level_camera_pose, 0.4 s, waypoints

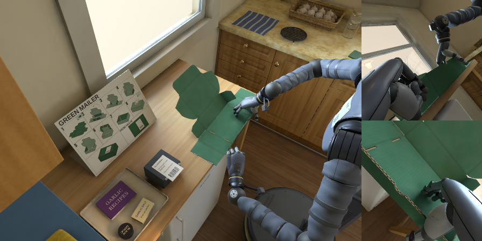R 341 1044 920, 11 99 -3, -94 11 33, 87, tips 15 -3 125, 21 96 125, 4 101 125, -12 97 122, -28 97 106. L 253 1024 690, 2 49 87, -9 87 -49, 0, tips 21 -44 80, 17 -48 125, 6 -44 74, -10 -40 66, -23 -39 60. Base. Camera 1957, 0 76 65, 100 0 0
R585761480511599497406511533087t500500500i500500500m500500500r500500500l500500500 L563756423502549587491587451000t500500500i500500500m500500500r500500500l500500500 B500500500

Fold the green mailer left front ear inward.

R586763480513599496407514533070t500514501i499492501m500495501r500495500l500496502
